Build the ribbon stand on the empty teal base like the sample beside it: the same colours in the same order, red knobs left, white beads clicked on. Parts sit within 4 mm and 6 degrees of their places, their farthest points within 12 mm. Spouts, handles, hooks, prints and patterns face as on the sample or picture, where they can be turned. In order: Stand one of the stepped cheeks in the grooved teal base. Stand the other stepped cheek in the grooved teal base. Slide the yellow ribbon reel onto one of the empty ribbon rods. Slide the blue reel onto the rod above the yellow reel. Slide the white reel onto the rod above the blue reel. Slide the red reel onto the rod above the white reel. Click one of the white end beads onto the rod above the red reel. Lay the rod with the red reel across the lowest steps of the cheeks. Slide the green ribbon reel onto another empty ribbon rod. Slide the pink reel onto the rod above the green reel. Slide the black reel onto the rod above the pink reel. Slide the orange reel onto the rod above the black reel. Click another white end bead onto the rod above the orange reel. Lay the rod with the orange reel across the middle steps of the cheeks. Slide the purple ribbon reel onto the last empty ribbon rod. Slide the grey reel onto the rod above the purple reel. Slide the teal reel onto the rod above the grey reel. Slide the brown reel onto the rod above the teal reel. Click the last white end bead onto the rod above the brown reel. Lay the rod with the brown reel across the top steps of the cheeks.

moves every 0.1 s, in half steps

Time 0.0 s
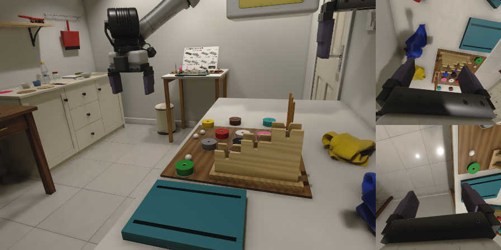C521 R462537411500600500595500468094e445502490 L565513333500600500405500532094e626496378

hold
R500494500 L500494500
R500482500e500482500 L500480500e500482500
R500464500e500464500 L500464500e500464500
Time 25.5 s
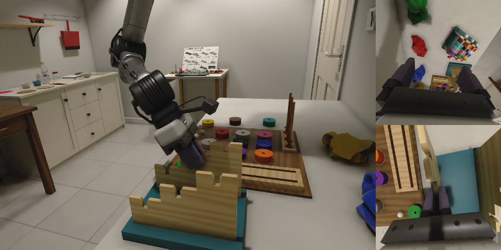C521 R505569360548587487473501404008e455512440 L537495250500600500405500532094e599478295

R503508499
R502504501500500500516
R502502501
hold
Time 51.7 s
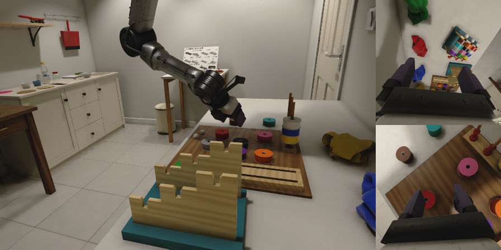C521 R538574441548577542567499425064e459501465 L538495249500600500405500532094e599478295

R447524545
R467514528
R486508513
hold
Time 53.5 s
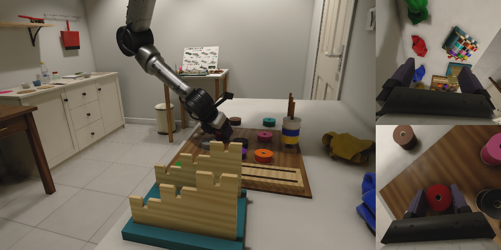C521 R531587446548577543566500425052e457501464 L538495249500600500405500532094e599478295

hold
hold
R500486500500500500497
R503470499
R515456488
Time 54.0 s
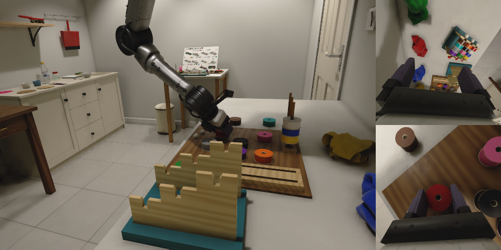C521 R532584446548577543566500425051e456500464 L538495249500600500405500532094e599478295

R530450473
R548446455
R561444444
R568442438
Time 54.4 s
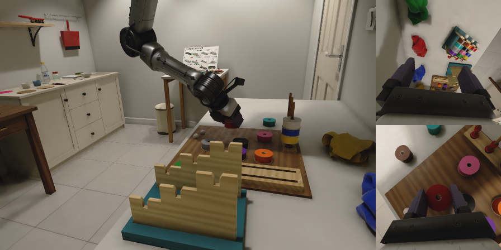C521 R541572438548577543566500425051e461503464 L538495249500600500405500532094e599479295

R568444438
R567444440
R567444440
R566444437e565538462
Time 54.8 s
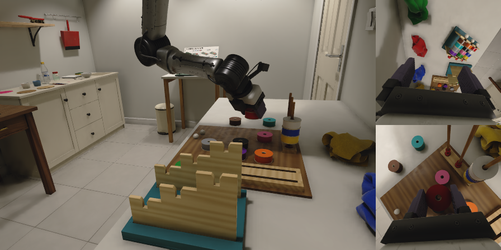C521 R554562426548577543566500425051e474510459 L538495249500600500405500532094e599478295

R565444439
R565446439
R562450445
R546460459
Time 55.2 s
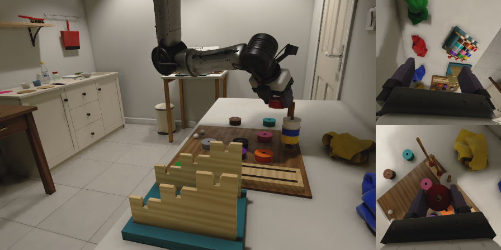C521 R569549412548577543566500425051e489518450 L538495249500600500405500532094e599478295

R528474472
R514488487
hold
hold
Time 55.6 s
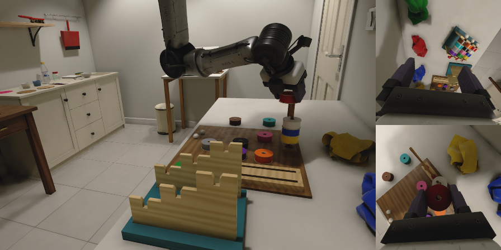C521 R573545408548577543566500425051e495519447 L538495249500600500405500532094e599478295

hold
hold
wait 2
R509500509
R519502519
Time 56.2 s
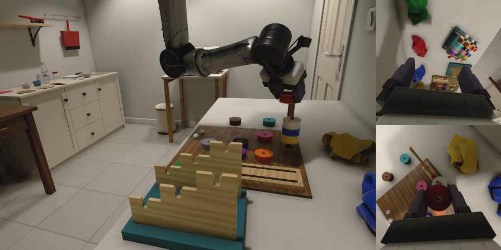C521 R574545409548577543566500425051e495519447 L538495249500600500405500532094e599478295

R530504529
R534506531
R523510521
R509516509
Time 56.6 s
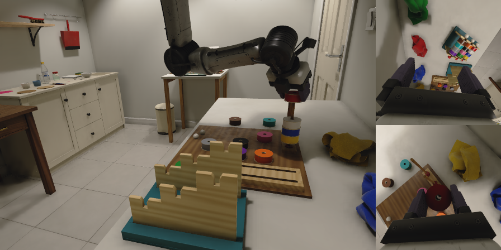C521 R580547414548577543566500425051e498518450 L538495250500600500405500532094e599478295

R500524500
R500532500
R500546500
R500554500
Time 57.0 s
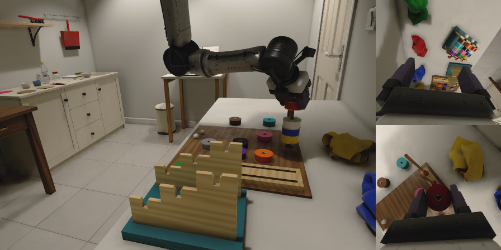C521 R580554414548577543566500425051e497518450 L538495249500600500405500532094e599478295

R498544499
R498528499500500500514e491506491
R498514499
hold
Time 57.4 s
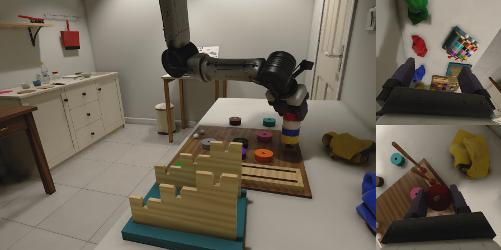C521 R580561414548577543566501425051e496519448 L538495249500600500405500532094e599479295

R502500501
hold
hold
hold
hold
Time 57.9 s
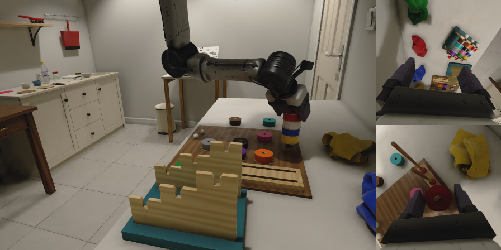C521 R580561414548577543566500425065e496519448 L538495249500600500405500532094e599479295

R492488494
R484476487500500500470
R471466483
R462464487
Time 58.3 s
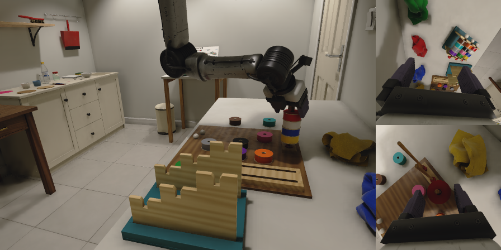C521 R577556412548577543566500425065e494519448 L538495249500600500405500532094e599479295

R445482506501504498500
R432506530502508496500
R424524551505510496500
R425534558505508494500
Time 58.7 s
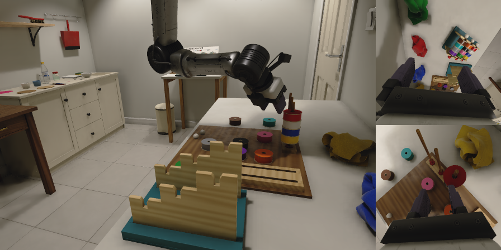C521 R563556417552575541562500422039e481514455 L538495249500600500405500532094e599479295

R427538559504508493500
R425538558503510495500
R424538560505510496500
R424538560505510496500
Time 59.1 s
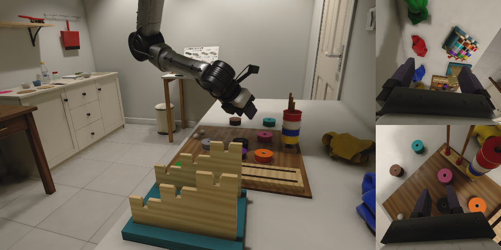C521 R547564430558571540557500418035e464504464 L538495249500600500405500532094e599479295

R427538559503510495500
R427538559503508495500e433452512
R425536558503508495500
R426536556503510495500
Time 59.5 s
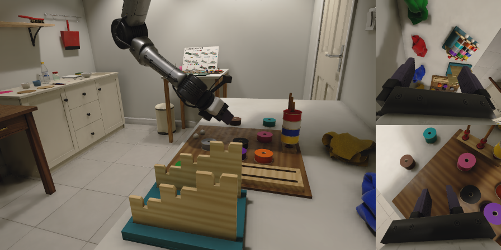C521 R531572442563568538551500414035e450494468 L538495249500600500405500532094e599479295

R429536555503510495500
R434534554503508495500
R448526540502506496500
R467516525501504498500
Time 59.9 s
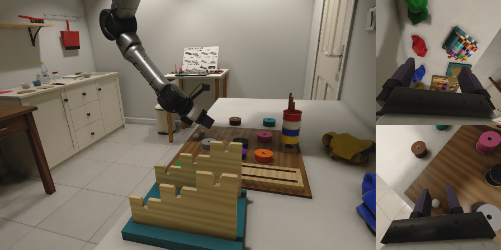C521 R517579453568565534546500411035e442487468 L538495249500600500405500532094e599479295

R486508511
hold
R500500500
hold
hold
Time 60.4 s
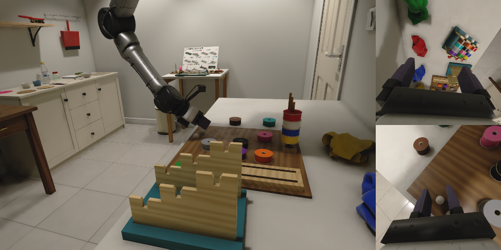C521 R515580455569564534545499411035e441486468 L538495249500600500405500532094e599479295

hold
R501514503
R502528505502500501500
R503532504
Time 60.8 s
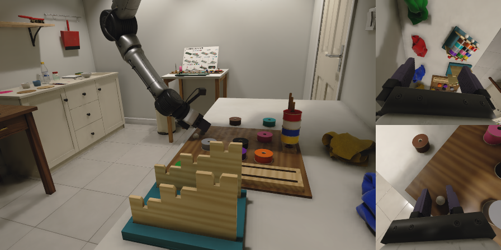C521 R515584455568564535545500411035e443488468 L538495249500600500405500532094e599479295

R502528501
R498516499
hold
R500500500
R500500500500500500466
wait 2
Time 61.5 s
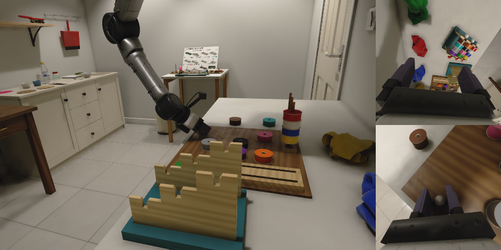C521 R515587455568564535545500411035e445490467 L538495249500600500405500532094e599479295

hold
hold
hold
hold
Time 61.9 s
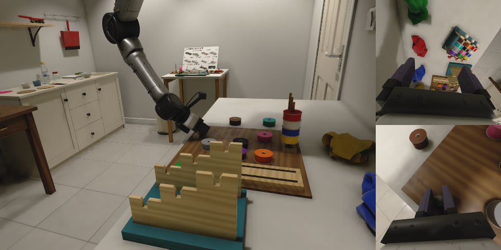C521 R515587455568564535545500411021e445490467 L538495249500600500405500532094e599479295

hold
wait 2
R500488500
R504474497
R520464488500504500500
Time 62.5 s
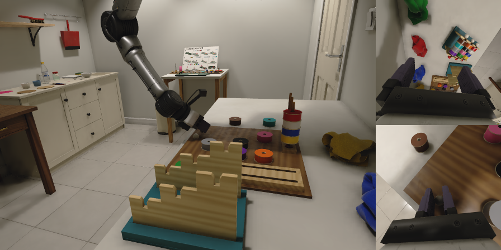C521 R516583455568564534545500411021e444489467 L538495249500600500405500532094e599479295

R542458472500506500500
R563454456500508500500
R575452446500510500500
R581452443500510500500
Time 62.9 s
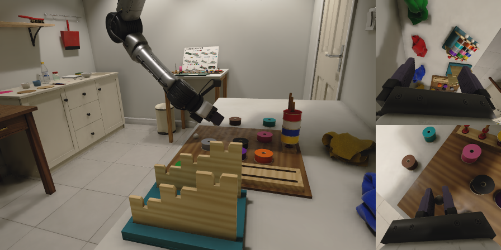C521 R530573445570565530539501408021e447490470 L538495249500600500405500532094e599479295

R584452442500510500500
R584452442500510500500
R581452443498510499500
R581450443499510497500
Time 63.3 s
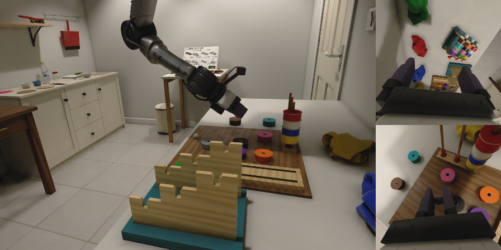C521 R545564434572565525533500406021e459496472 L538495249500600500405500532094e599479295

R581450443501510498500
R582452441500510500500
R582452441500510500500
R580454445500510500500
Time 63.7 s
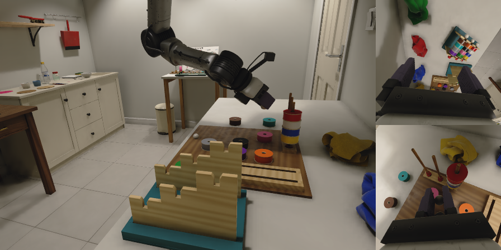C521 R565552420574564519525500403021e476503472 L538495249500600500405500532094e599479295

R575456446500510500500
R557466460500508500500
R536476474
R517488489500502500500
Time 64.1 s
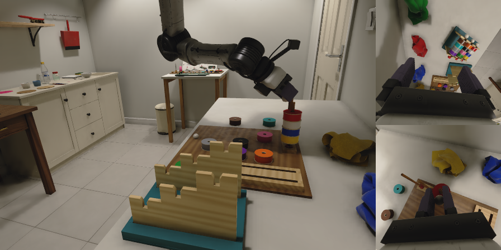C521 R575546413575564516520501402021e491506470 L538495249500600500405500532094e599479295

hold
hold
hold
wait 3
R512502502
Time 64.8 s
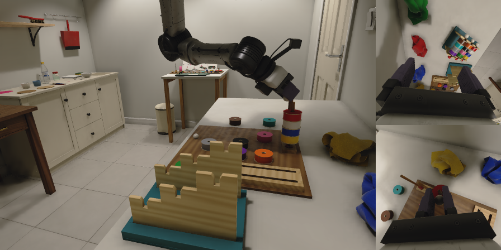C521 R576546413575564515520500402021e492506470 L538495249500600500405500532094e599479295

R524502506
R529504506
R522506505
R512510502
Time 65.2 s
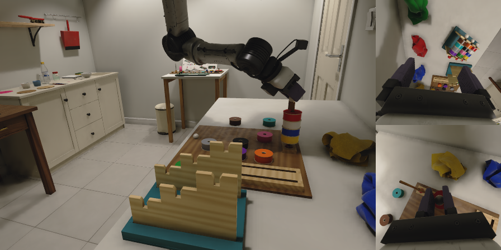C521 R581547414575564515520500402021e496506470 L538495249500600500405500532094e599479295

R504514502
R500518500
R500520500
R503518499
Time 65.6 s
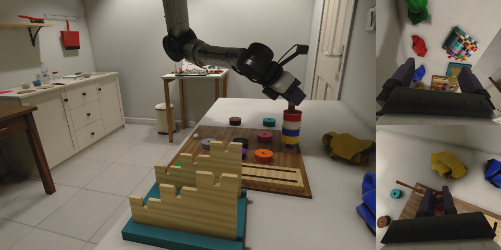C521 R582550414575564515520500402021e496507469 L538495249500600500405500532094e599479295

R502520501
hold
hold
hold
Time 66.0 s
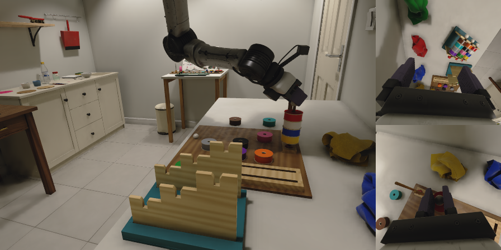C521 R583550414576563515520500402021e496507469 L538495249500600500405500532094e599479295

R495510502
R492504503500500504511
R495502502
hold
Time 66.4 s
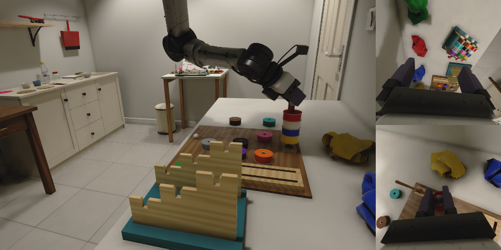C521 R582550414575564515520500402021e496507469 L538495249500600500405500532094e599479295

hold
hold
hold
R500498500499500497500
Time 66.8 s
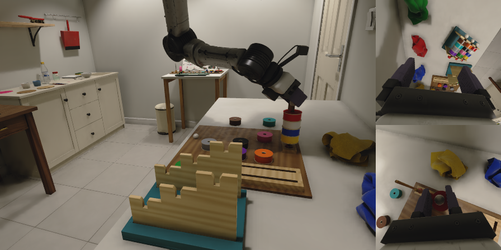C521 R582550414575564515520500402032e496507469 L538495249500600500405500532094e599479295

R500498500500500491500
R498500499504498484500
R498500499505498478500
R497498501505500473500
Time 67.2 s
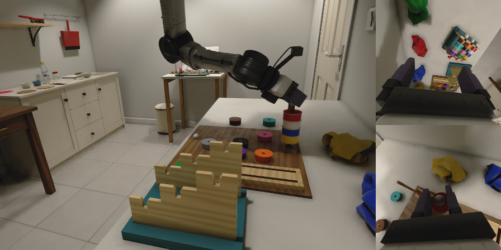C521 R582550414583554517521500402032e492508467 L538495249500600500405500532094e599479295

R497498501505500473500
R498498499504500479500
R499500497502500488500
R500500500
